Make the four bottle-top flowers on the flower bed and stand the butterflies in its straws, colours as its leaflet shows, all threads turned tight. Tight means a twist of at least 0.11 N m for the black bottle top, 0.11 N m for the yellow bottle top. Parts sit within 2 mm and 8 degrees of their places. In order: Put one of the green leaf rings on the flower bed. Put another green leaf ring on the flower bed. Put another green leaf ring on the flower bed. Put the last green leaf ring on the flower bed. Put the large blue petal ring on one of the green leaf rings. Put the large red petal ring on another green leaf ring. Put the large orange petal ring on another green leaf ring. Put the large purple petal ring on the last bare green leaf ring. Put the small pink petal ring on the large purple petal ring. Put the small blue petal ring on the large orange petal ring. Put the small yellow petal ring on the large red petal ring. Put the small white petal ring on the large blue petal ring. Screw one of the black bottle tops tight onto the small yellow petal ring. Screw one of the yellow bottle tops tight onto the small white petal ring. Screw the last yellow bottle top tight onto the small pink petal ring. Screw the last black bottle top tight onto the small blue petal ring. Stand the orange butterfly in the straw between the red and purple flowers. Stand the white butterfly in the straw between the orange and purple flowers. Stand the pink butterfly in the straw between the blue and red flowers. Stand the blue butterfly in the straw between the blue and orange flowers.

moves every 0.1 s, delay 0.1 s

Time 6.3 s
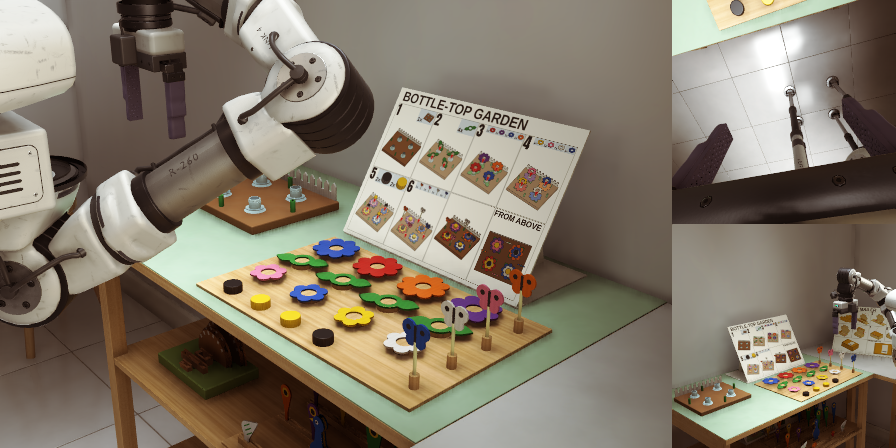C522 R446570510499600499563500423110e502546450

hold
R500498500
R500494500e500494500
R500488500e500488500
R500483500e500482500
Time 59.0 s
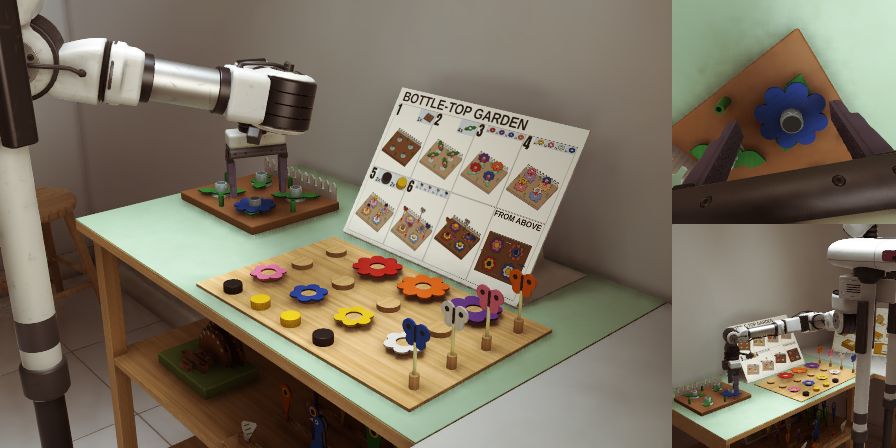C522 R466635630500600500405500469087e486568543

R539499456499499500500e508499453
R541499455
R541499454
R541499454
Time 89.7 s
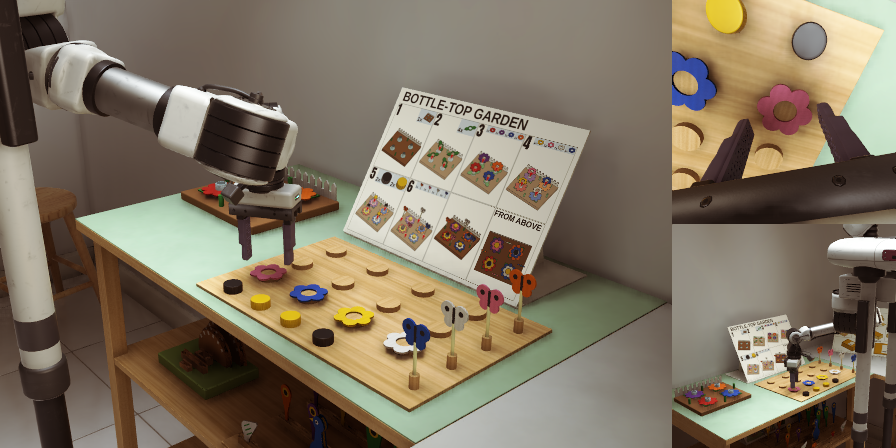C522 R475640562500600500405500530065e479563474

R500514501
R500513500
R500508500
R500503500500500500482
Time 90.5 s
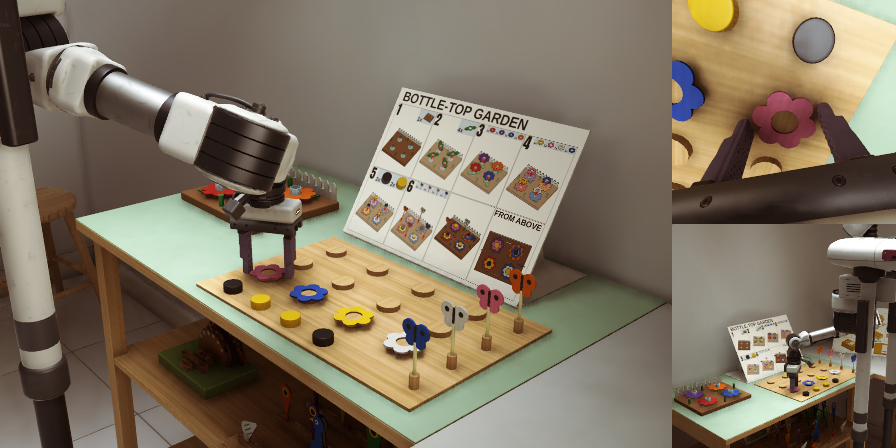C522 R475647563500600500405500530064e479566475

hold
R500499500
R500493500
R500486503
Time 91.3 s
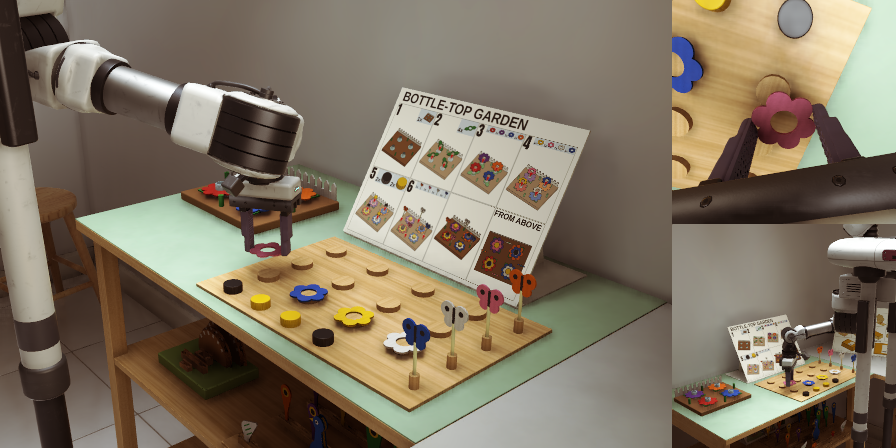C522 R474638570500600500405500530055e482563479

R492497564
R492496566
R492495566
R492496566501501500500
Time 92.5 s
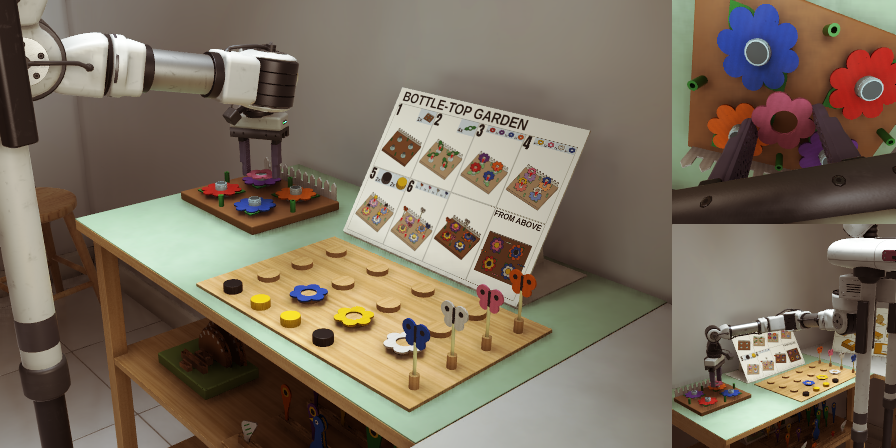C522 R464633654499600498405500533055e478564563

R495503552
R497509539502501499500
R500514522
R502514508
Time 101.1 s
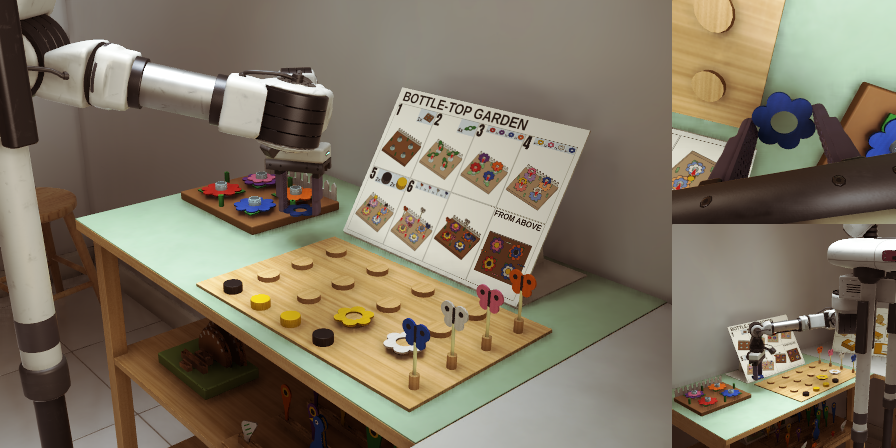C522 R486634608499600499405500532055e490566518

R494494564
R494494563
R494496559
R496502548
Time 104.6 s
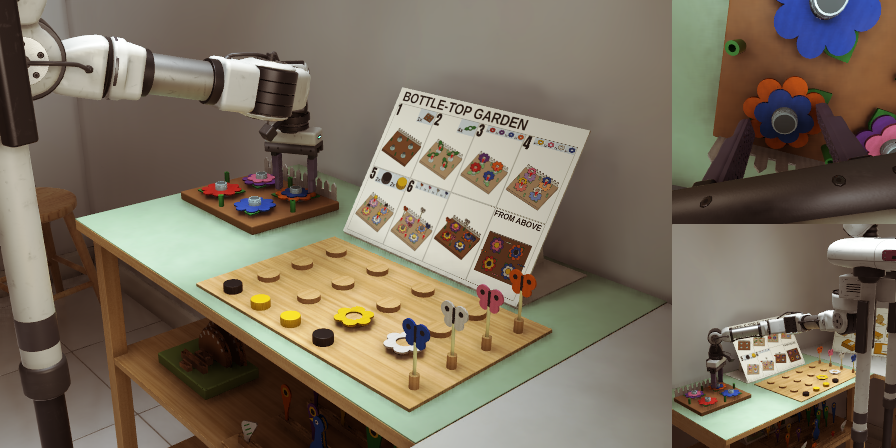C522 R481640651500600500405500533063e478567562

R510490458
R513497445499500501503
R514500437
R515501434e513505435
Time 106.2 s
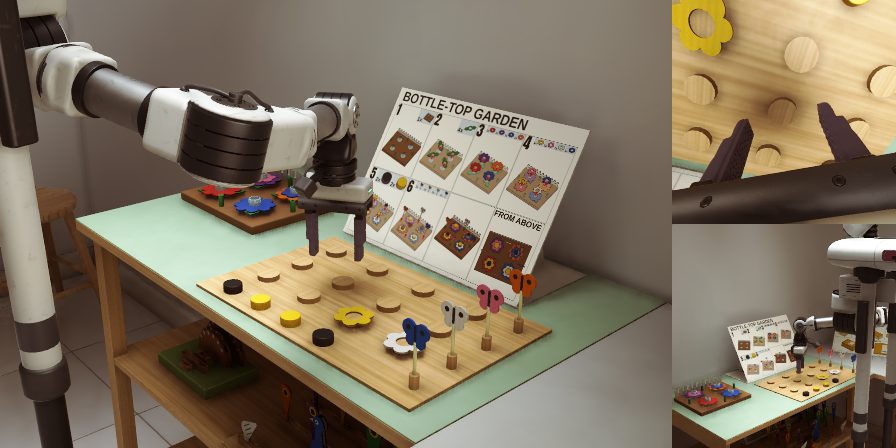C522 R505634549500600501405500531066e474561465

R512506447
R509512460
R505516478
R502516492
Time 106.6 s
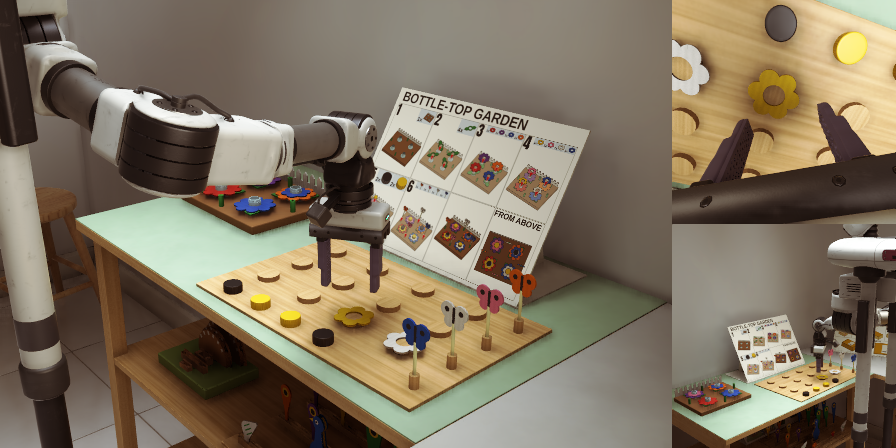C522 R510636526500600501405500530066e462559451

R500510498
hold
R500500500
hold
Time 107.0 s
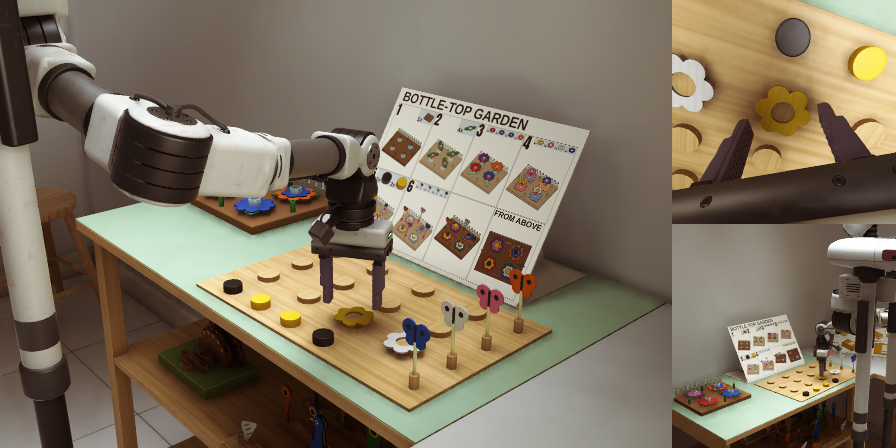C522 R510641524500600500405500530066e461561451

R500501500
R501506501
R502511501
R501514501
R501513500
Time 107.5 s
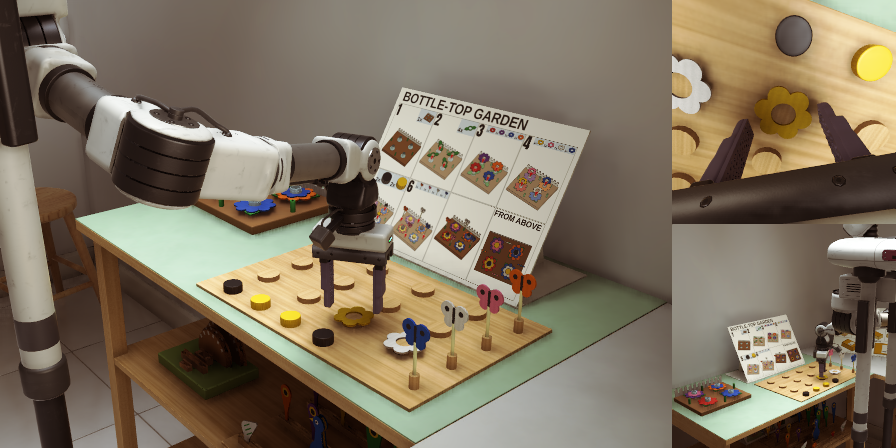C522 R511643524500600500405500530066e462562451

R500508500
R500503500500500501481
hold
hold
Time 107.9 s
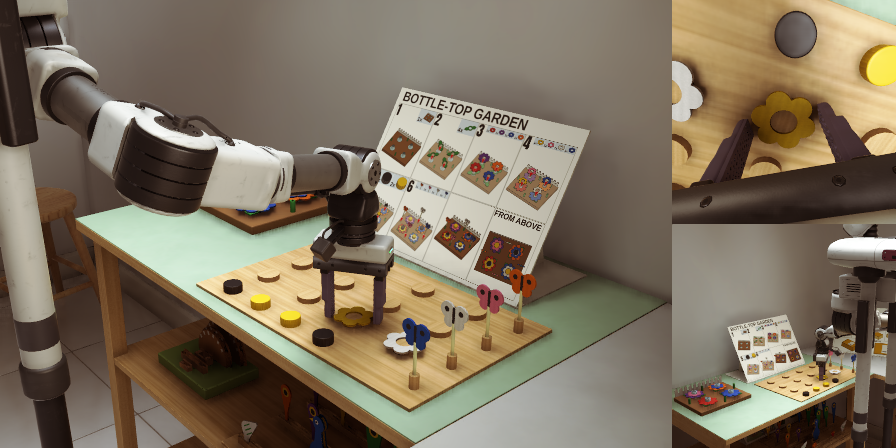C522 R511647524500600500405500530066e462564452

hold
hold
hold
R500499500
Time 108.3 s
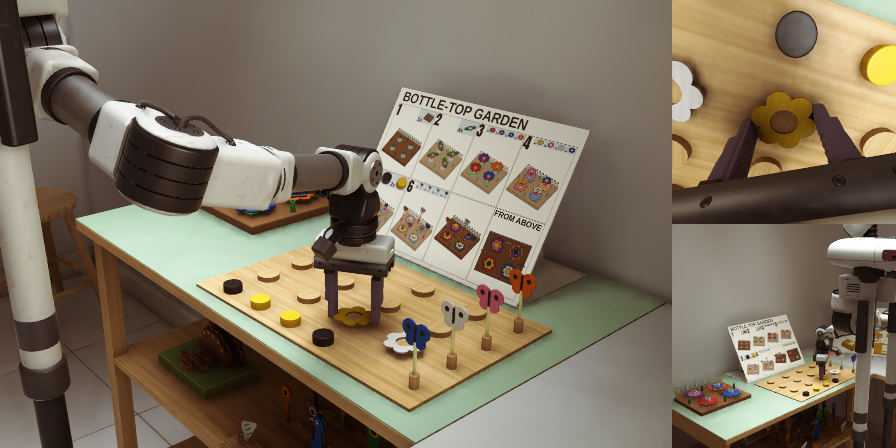C522 R511647524499600500405499530056e462564452

R500493500
R499487502
R495483510500498500500
R490482520500496500500e507497506
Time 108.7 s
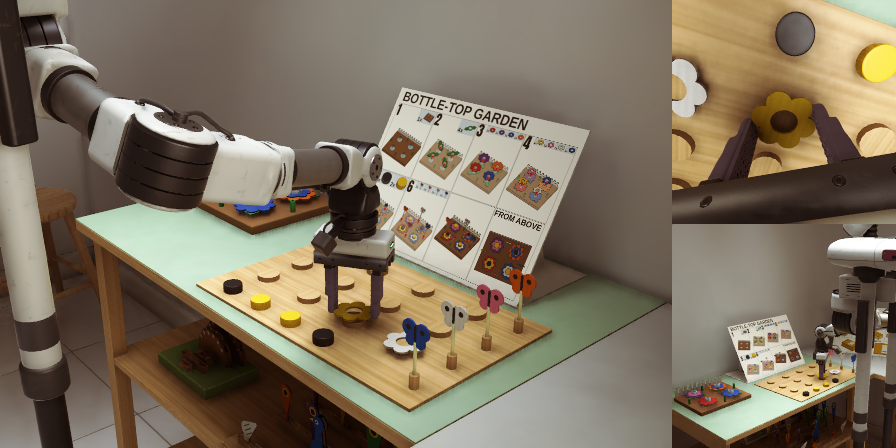C522 R511644525499600500405499530055e462562452

R482487535500493500500
R476494548500490500500
R473497555500488500500
R471497557500488500500
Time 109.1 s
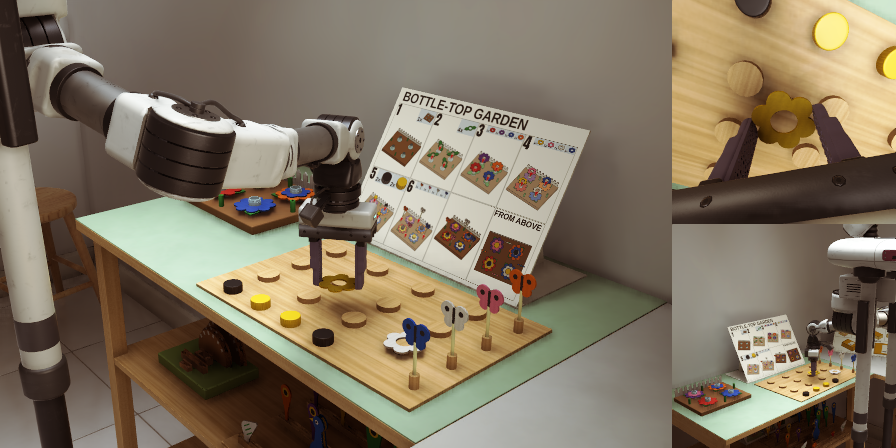C522 R504638539500600500402500520055e468562457

R471496558500488500500e527507540
R471496558500487500500
R471497558501487500500
R471497558501488500500
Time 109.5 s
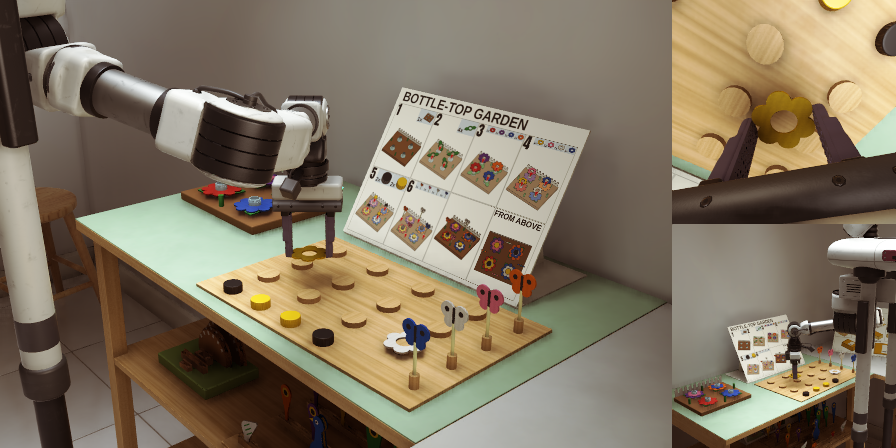C522 R491637563500600499400500501055e480564475

R471497558500488500500
R471496558500488500500e515506558
R471496557501488500500
R471496557501488500500
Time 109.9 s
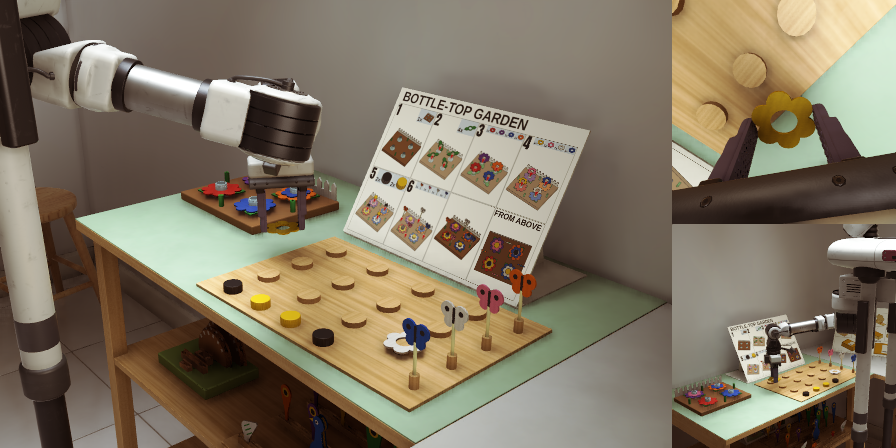C522 R478635588500600499401500483055e489565500

R471496557501487500500
R471496558501487500500
R471496558500488500500
R470496557500488500500e488501561
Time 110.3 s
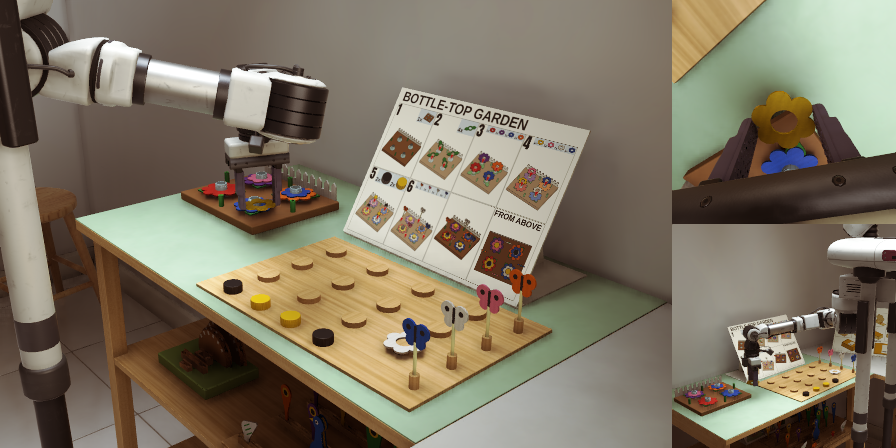C522 R466634613500600500407500464055e490565527

R470496557501488500500e483502559
R471496557501488500500
R472496557501488500500
R473497554501488500500
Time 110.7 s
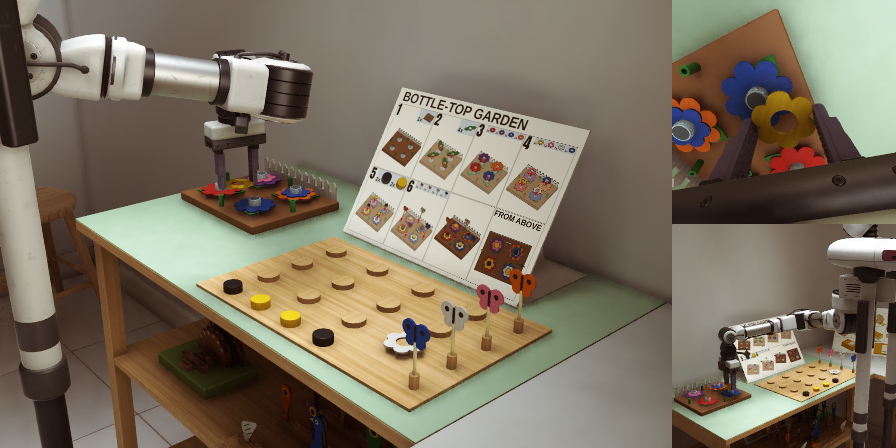C522 R452632638499600499415499448055e483565553

R478503544501490500500
R485510532501493500500
R493515517
R498515506
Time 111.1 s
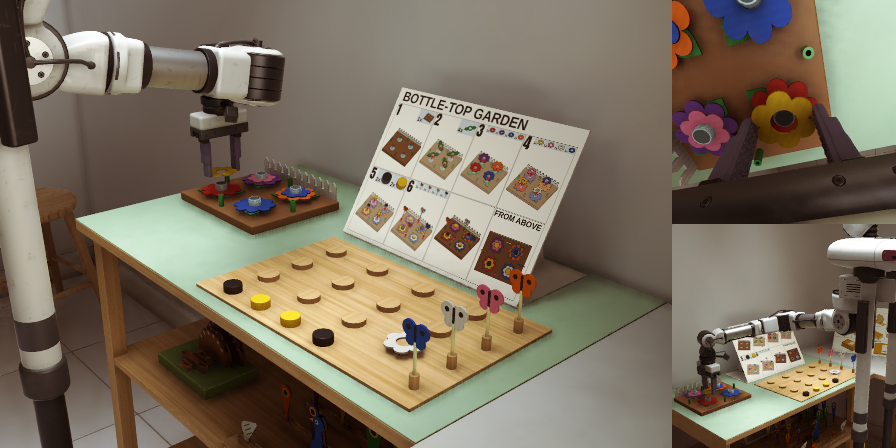C522 R442634657499600499423499436055e471564572

R500509501
hold
R501500500
hold
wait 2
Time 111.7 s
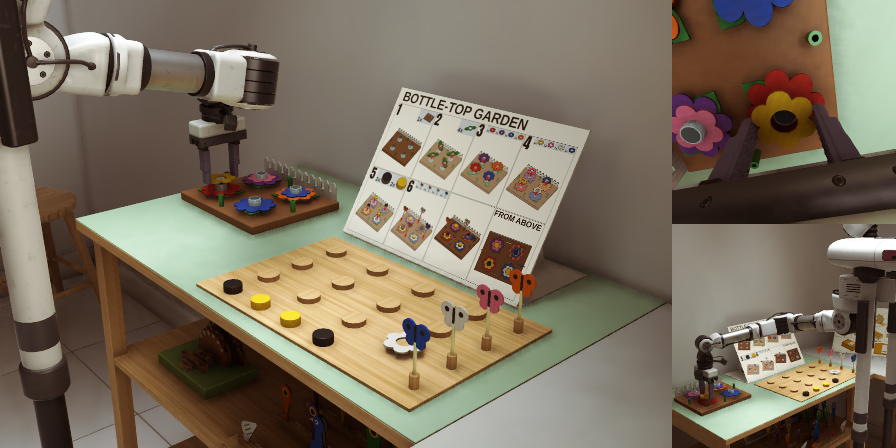C522 R442638658499600500423499436055e470566573

R500501499500499499500
R500503498
R500504499500499500500
R500504500500499500500
R500504500
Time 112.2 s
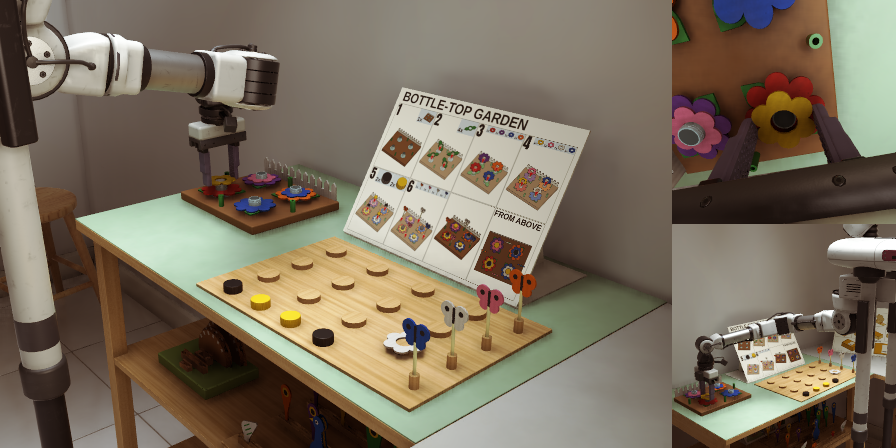C522 R442639658500600500424500435055e470566573

R500504499
R500504499
R500504500
R500505500
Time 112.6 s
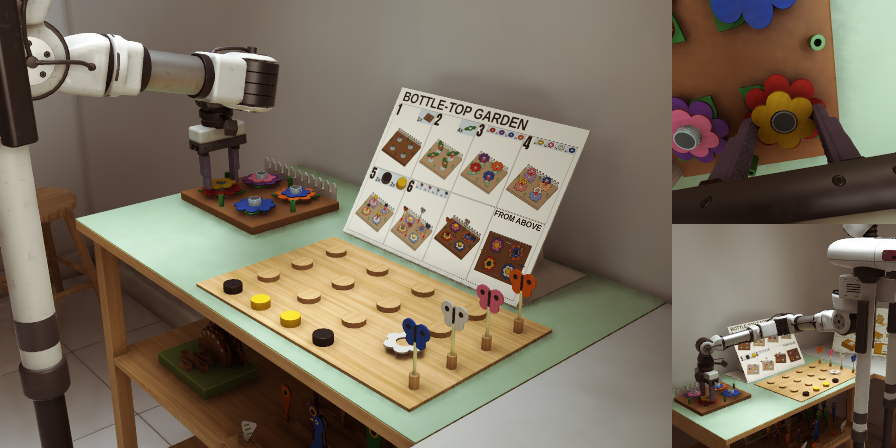C522 R442641658500600500425500434055e470567573

R500505500
R500504500
hold
hold
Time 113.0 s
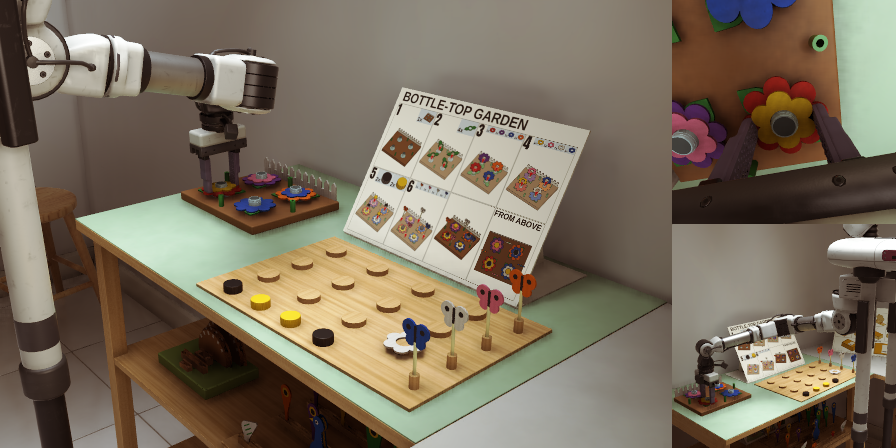C522 R442643658500600500425500434055e469568573

hold
R500500500500500500510
R500500500500500500507
hold
hold
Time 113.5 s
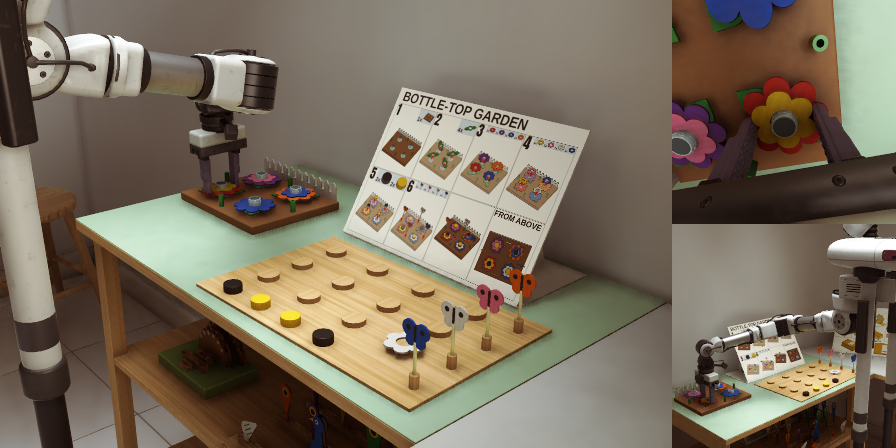C522 R442643658500600500425500434062e469568573

R500496500
R500489500
R504484494
R509483483
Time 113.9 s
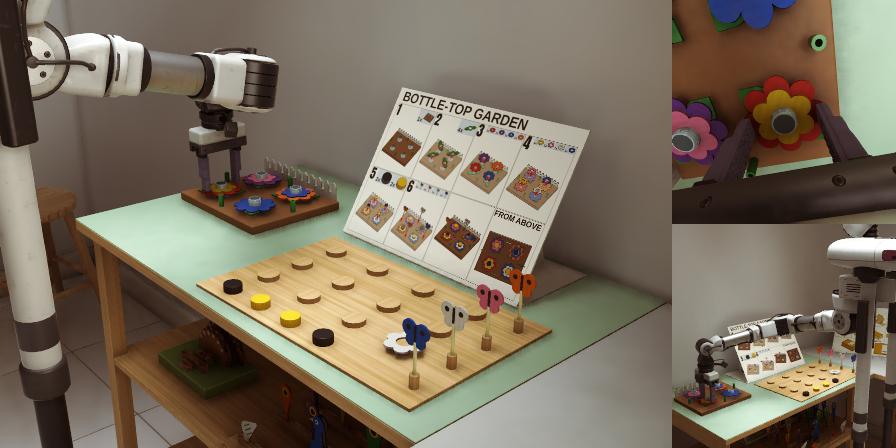C522 R442640658500600500425500434062e470567573

R518486469
R526493455e528500456
R531499446499500500503e529503445
R532501442e526502441
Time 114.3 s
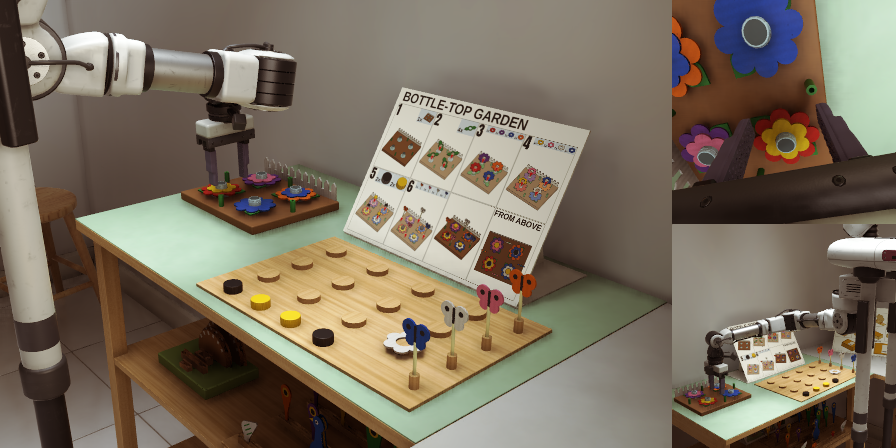C522 R449635645500600501425501434062e479565561

R533501440
R534501440
R534500440
R534500440499499500500
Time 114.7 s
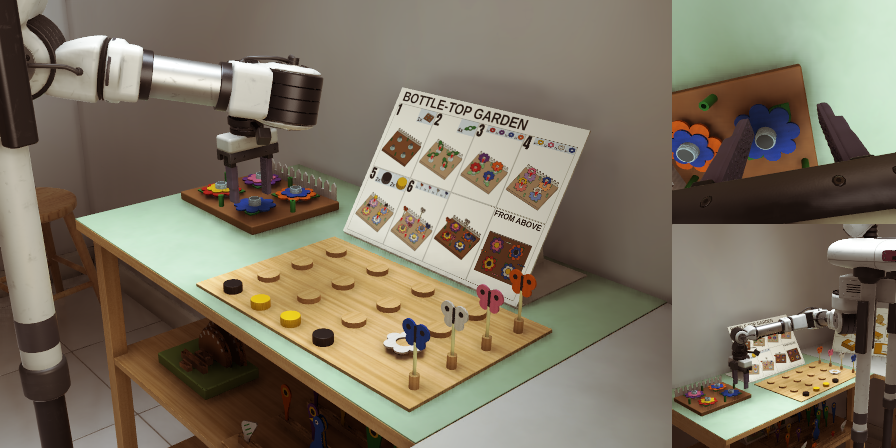C522 R463635620501600501425501434065e489565534

R534500440e502495436
R534500440e497495436
R533500440e492494438
R533500440
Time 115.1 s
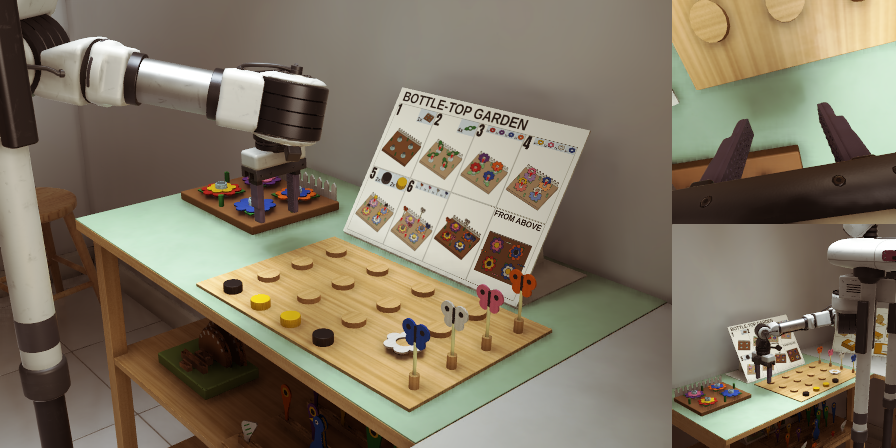C522 R478634595501600501425501434065e490562506

R533500440
R533500441499500501500
R533499441e479492453
R533499441499499500500e477492456
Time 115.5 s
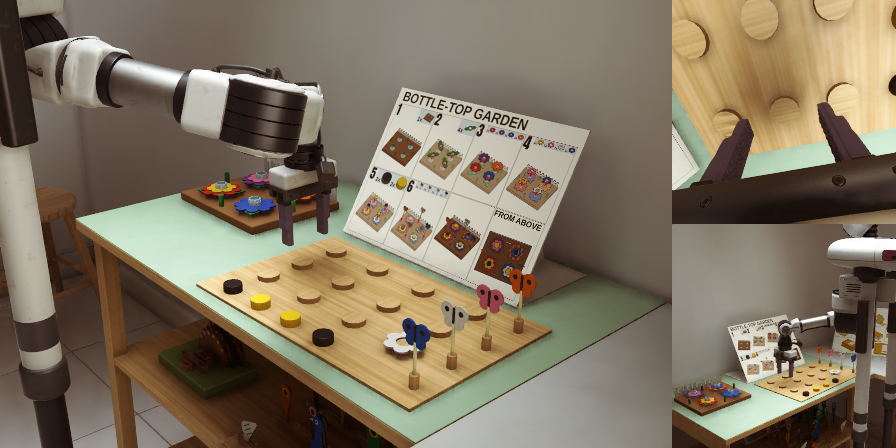C522 R492634569500600501425501433065e484558480

R533500440e476491460
R534499440e476492465
R533499441e477493470
R533499441e478494474
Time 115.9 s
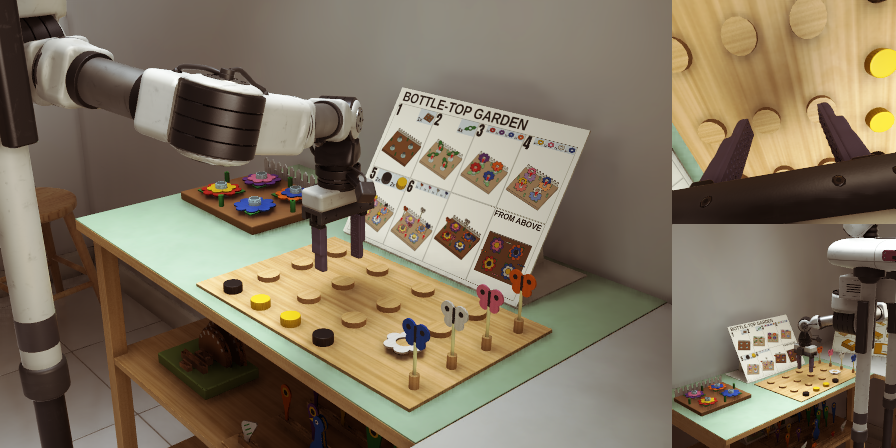C522 R507634543500600500426500433065e473554462

R533499441499500500500e480495478
R533499441e483497483
R529503447
R523509458
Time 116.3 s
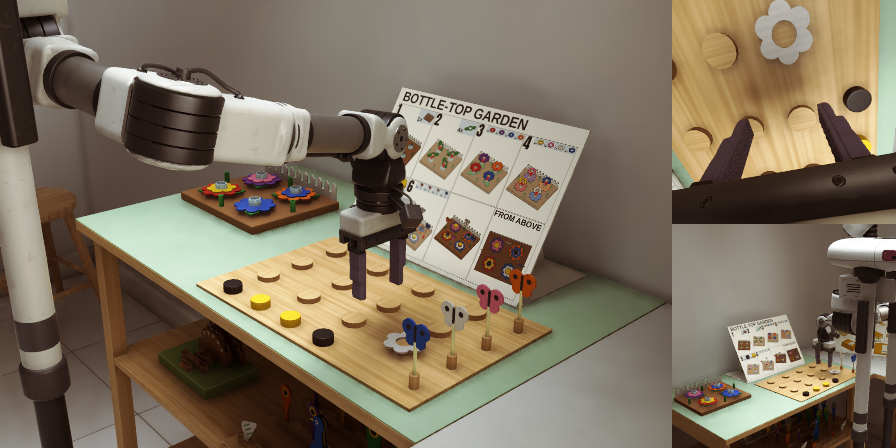C522 R522634518500600500426500433065e464552452

R515514473
R508516487
R503513496
R500506500
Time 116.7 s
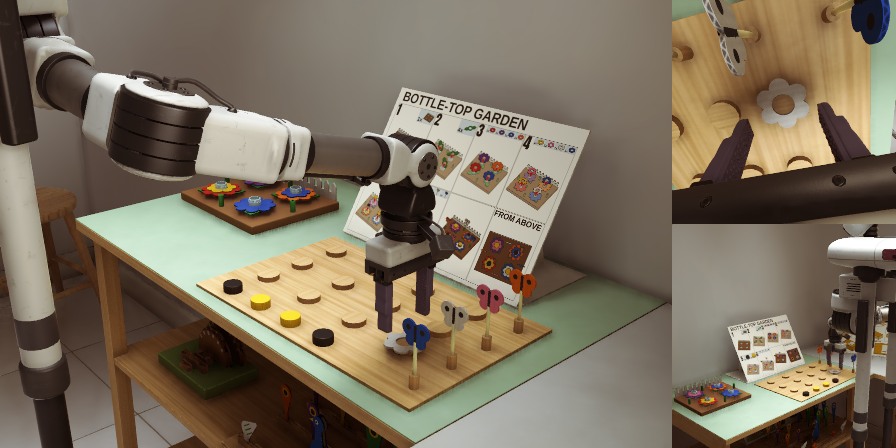C522 R529639505500600500426500433065e462555450

hold
hold
R500500500
R500504500
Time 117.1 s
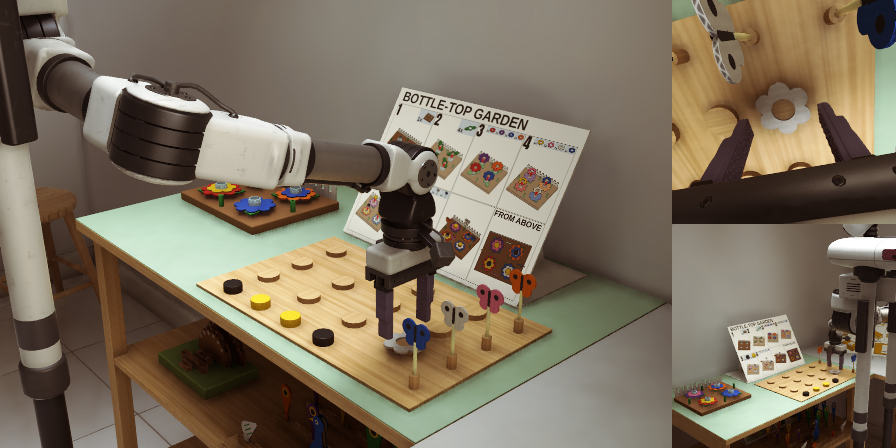C522 R529640505500600500426500433065e462555450

R501510500
R501514500
R501514500
R500511500
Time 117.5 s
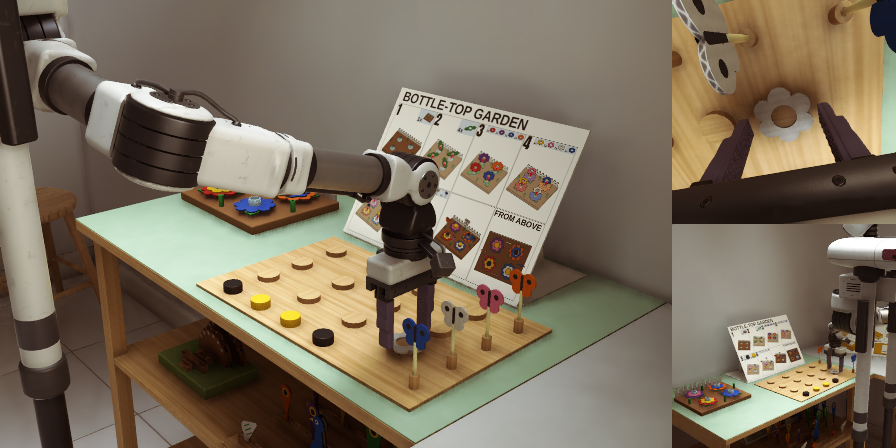C522 R529645505500600500426500433065e462557451

R500506500
R500502499500500500481
hold
hold
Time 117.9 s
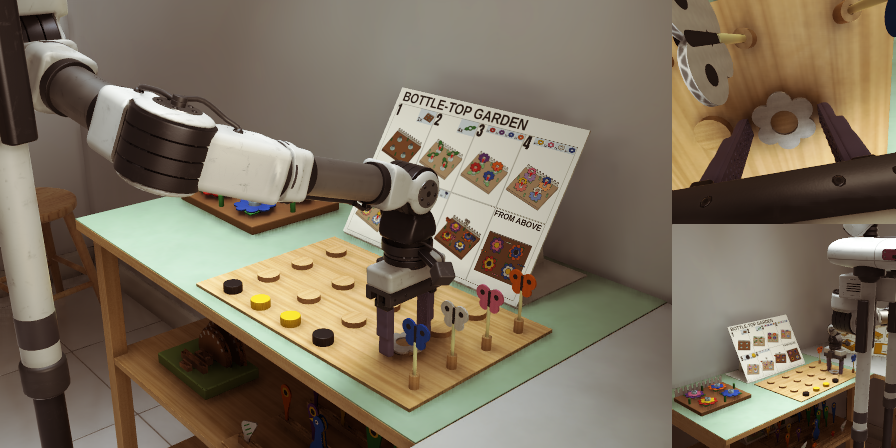C522 R529647505500600500426500433065e462559451

hold
hold
hold
R500496500
R500489501
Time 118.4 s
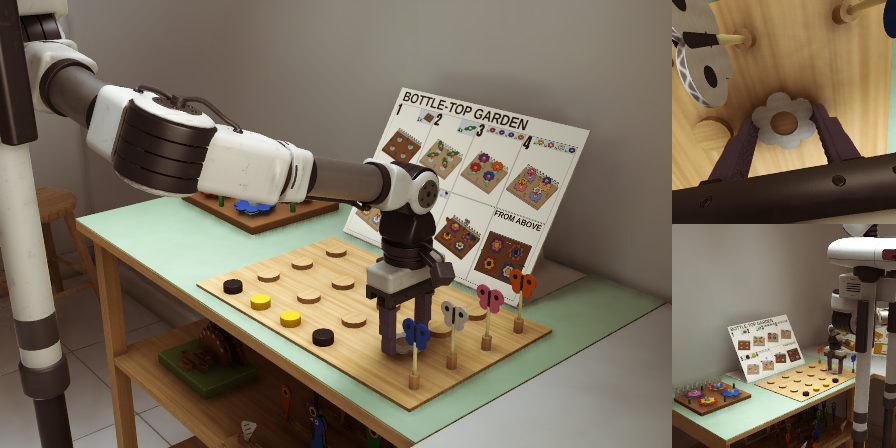C522 R529647505500600500426500433056e462559451

R496483507
R491482518
R484485532
R477491546e510499509
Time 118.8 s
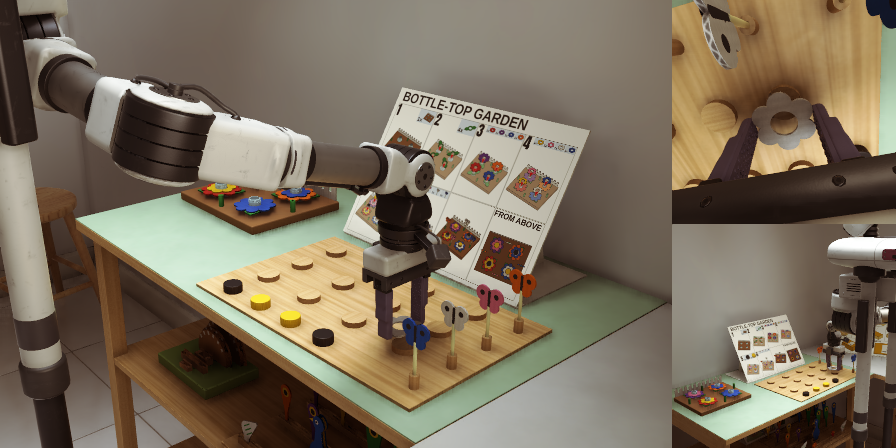C522 R527641508500600500426500433056e463555451

R472495556e515504515
R470497560
R469497560
R469497560501501500500
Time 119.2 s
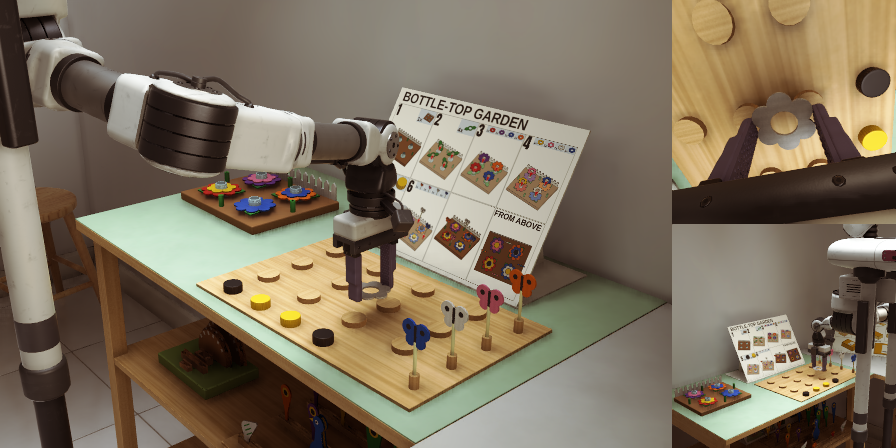C522 R516638531500600499426500433056e469555457

R469496561
R469496561e524507538
R470496560e523510542
R470496560e522509547
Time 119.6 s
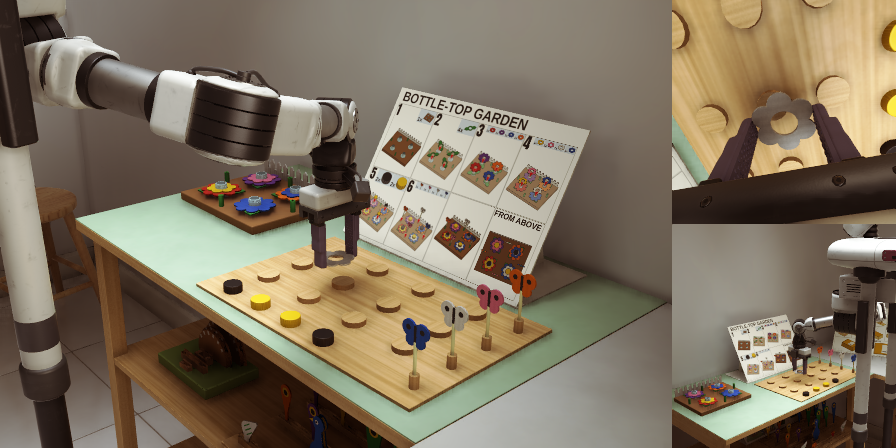C522 R502636557500600500425500434056e479557472

R469496560e520507550
R469495560501501500500e517507554
R469496561
R469496561
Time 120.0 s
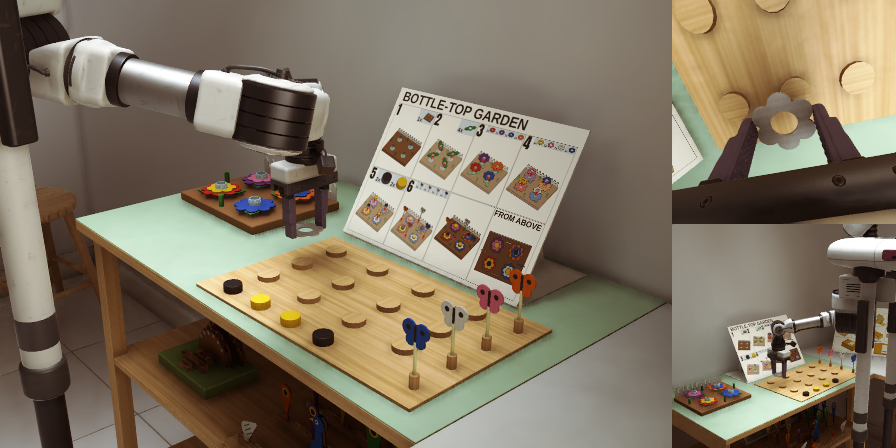C522 R489634582500600500425500434056e488560493

R470495560
R469495560
R469496560
R470496559501501500500e492504560
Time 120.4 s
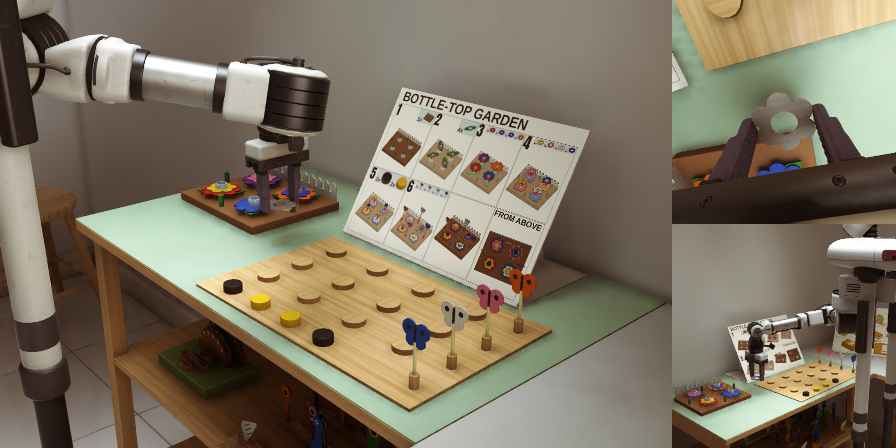C522 R475632608500600499425499434056e491562521

R473499553e489505552
R478506542e488507541
R486512528
R494515513
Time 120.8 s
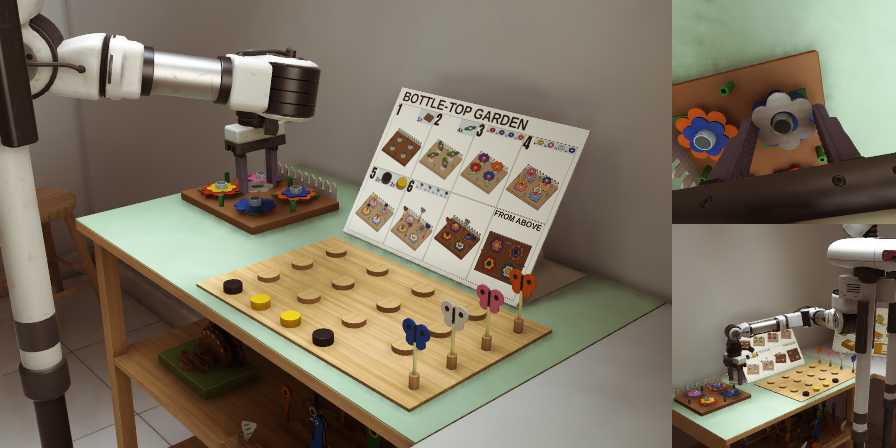C522 R463633631500600499424499435056e486564544

R499513504
hold
hold
hold
